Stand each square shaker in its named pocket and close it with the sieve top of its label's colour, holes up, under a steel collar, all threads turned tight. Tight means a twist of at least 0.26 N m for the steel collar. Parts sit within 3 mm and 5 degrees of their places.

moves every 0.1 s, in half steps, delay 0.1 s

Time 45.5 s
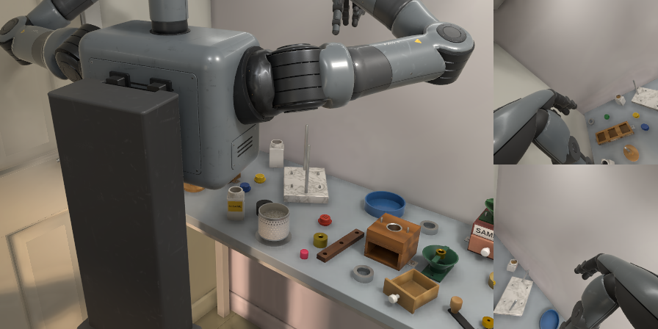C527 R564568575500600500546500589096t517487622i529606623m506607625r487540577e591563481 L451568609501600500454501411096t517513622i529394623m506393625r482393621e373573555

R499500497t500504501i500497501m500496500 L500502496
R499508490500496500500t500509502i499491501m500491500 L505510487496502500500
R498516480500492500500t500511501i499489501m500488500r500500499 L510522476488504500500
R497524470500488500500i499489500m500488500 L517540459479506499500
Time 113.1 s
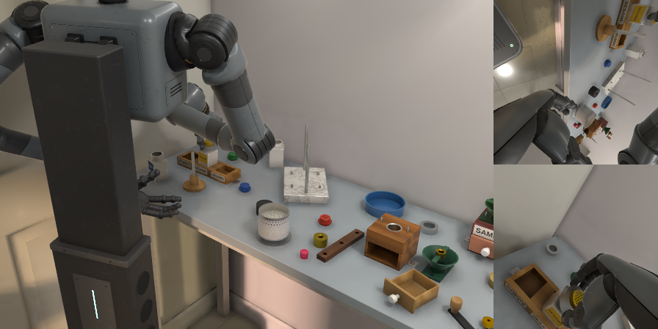C527 R471680648500600501551499586041t516516623i526571625m506575625r487542557e507636549 L450671553593465487462411476096t517513622i529394623m506393625r482393621e337606520

R503502499498498499500t500499500i500501500m500501500r500499500
R503498499500496500500t500499500i500502500r500499500
R501494498500494500500t500499500i500502500m500502500
R500488500500482500500t500499500i500502500m500502500
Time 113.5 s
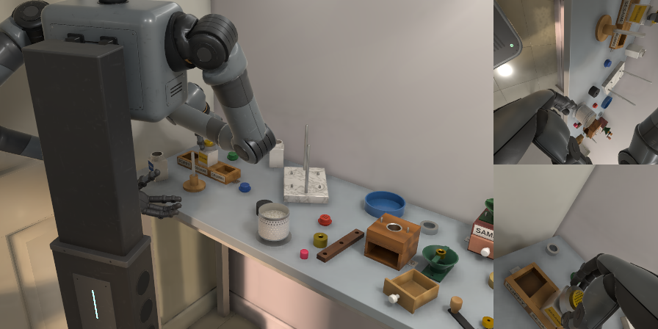C527 R471679648500600500549500587045t516513624i526573625m506576625r487542557e508636549 L450671553593465487462411476096t517513622i529394623m506393625r482393621e337606520

R499482502500472500500t500496500i501506500m500505500r500500502
R500488507499478502500t501496500i501507500m500505500r500499505
R503494514t501498500r500499505
R505498515t501501500i500503500m500501499r500499506
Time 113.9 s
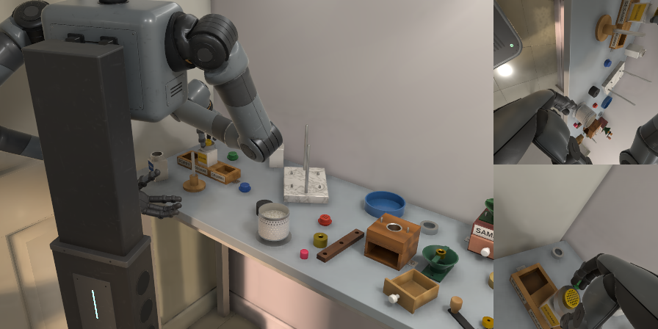C527 R471677648500600500536500593053t516510624i526579625m506581625r487541559e512635549 L450671552593465487462411476096t517513622i529394623m506393625r482393621e337606520

R503500514r500499505
R504500509
R501500505r500500502
R501500503r500500501
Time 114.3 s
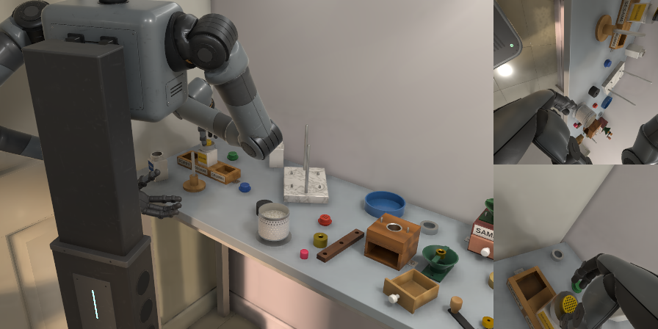C527 R472677651500600500535500594054t517511623i527581625m506582624r487540565e512634551 L450671553593465487462411476096t517513622i529394623m506393625r482393621e337606520

R500500500r500500501
R497500486
R492502474t500501500e507500484
R494512478
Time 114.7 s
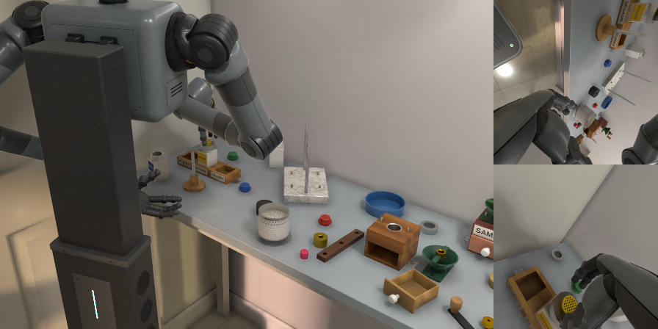C527 R472677650500600500535500594054t517511624i527581625m506582624r487540566e512634550 L450671553593465487462411476096t517513622i529394623m506393625r482393621e337606520

R501522491
R501518498
hold
hold
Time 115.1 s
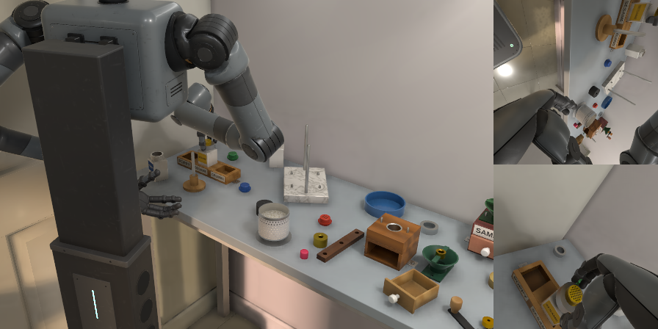C527 R471680648500600500535500594054t517512624i527581625m506582624r487540567e513634548 L450671552593465487462411476096t517513622i529394623m506393625r482393621e337606520

hold
Rt500503500i500497500m500498500
R500500500t500505500i500495500m500495500
R499500502t500505500
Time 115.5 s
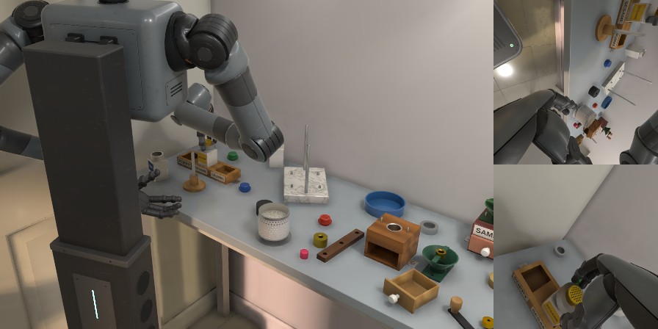C527 R471680648500600500535500594053t517512624i527581625m506582624r487540567e512634548 L450671553593465487462411476096t517513622i529394623m506393625r482393621e337606520

Rt500504500i500495500m500495500
Rt500499500i500501500m500495500
Ri500501500m500495500
Rt501505500i500497500m500499500
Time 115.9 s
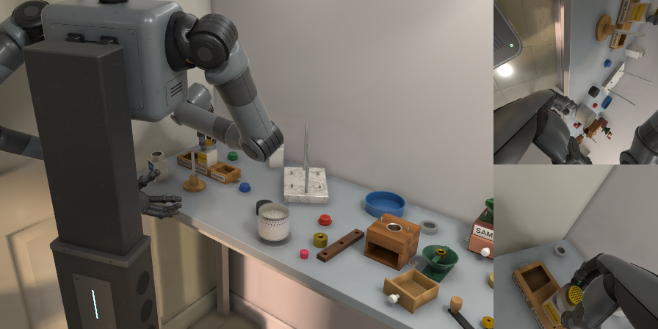C527 R471680648500600500535500594046t517515624i526578625m506576624r487540567e512634548 L450671553593465487462411476096t517513622i529394623m506393625r482393621e337606520

Rt501519497i499490499m500494498r500501498
Rt502531493i499485497m500489496r500500497
Rt503532492i499484497m500486496
Rt503532491i499482496m500485495r500500497
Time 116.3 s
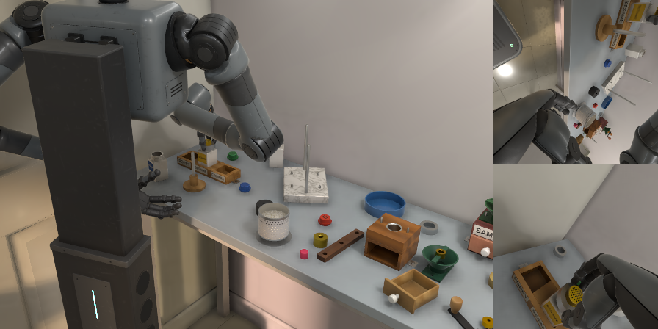C527 R471680648500600500535500594042t516517623i526577625m506575624r487541565e512634548 L450671552593465487462411476096t517513622i529394623m506393625r482393621e337606520

R500500500r500500497
Rt504532491r500500497
R499500502r500500497
R499500502500504500500
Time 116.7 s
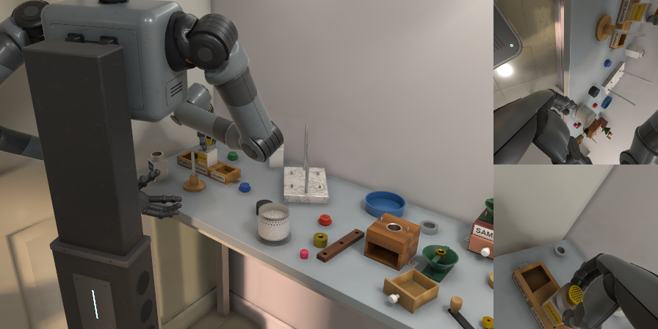C527 R471680648500600500535500594041t515518623i526576625m506574624r487540561e512634548 L450671552593465487462411476096t517513622i529394623m506393625r482393621e337606520

R500500500500522500500r500501497
R500500500500540500500
R498500499500544500500
R498500499501538498500t508531492r500501499
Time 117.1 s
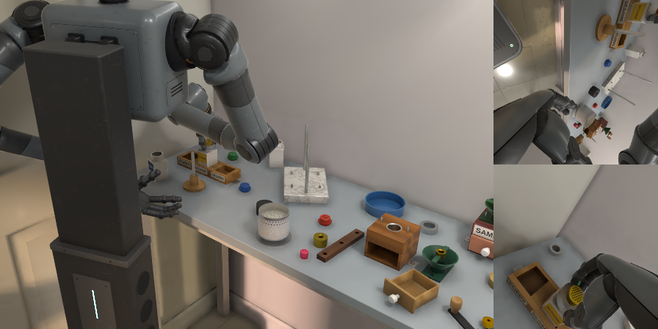C527 R471680648499600500549500587041t513518623i526576624m506574624r487541558e508636549 L450671552593465487462411476096t517513622i529394623m506393625r482393621e337606520

R500500500499524497500
Rt513531492r500501499
R500500500500504500500
hold
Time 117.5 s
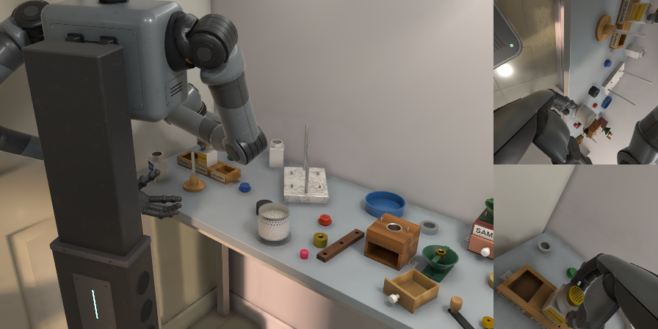C527 R471680648500600500563500577041t510518623i526575624m506575624r487542557e502637550 L450671553593465487462411476096t517513622i529394623m506393625r482393621e337606520

R497500501500504500500t513532492
R497500501500510500500
R499500502500516500500t514532491
R499500502500514500500
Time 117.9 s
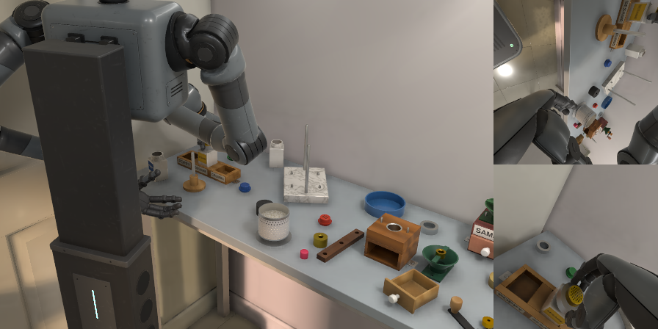C527 R471680648500600500565500576040t511518623i526576624m506574624r486542557e502638550 L450671552593465487462411476096t517513622i529394623m506393625r482393621e337606520

Ri498482496m500490497
hold
Ri498480496m500495499
Rt506522494i498485497m500496499
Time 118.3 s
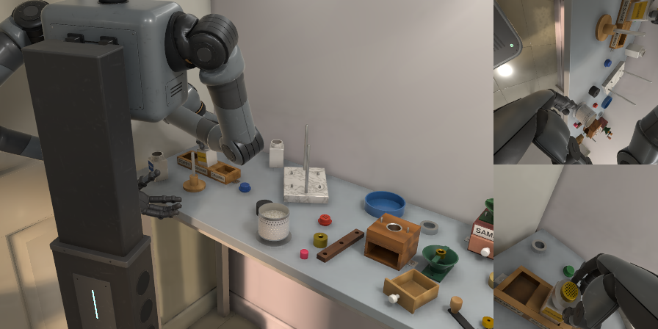C527 R472680647500600500569500572035t517520623i526577624m506567622r486542557e500638551 L450671552593465487462411476096t517513622i529394623m506393625r482393621e337606520

Rt502508499i499495500m500499500
R495504504499498502500t500499500i500501500m500501500
R495504504499496502500t500499500i500501500m500502500
R495504504500494500500t501498500i500501500m500502500
R496502502500492500500t501498500i500502500m500502500
